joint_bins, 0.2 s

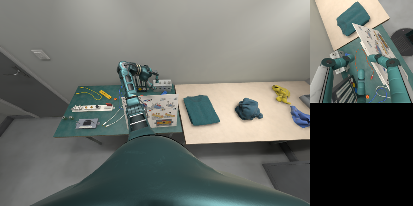R joints -15 47 69 -68 -96 -131, 618 -35 1176, -2 -50 -87, -48 76 -43, 41, tips 0 -29 152, 25 14 152, -25 14 152. Torso joints 835. Base. Camera 100 -4 1717, 55 -4 -83, -7 -100 0

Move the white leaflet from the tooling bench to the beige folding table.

128 128 128 128 128 128 71 128 128 128 128 128 128 128 128 128 128 128 128 135
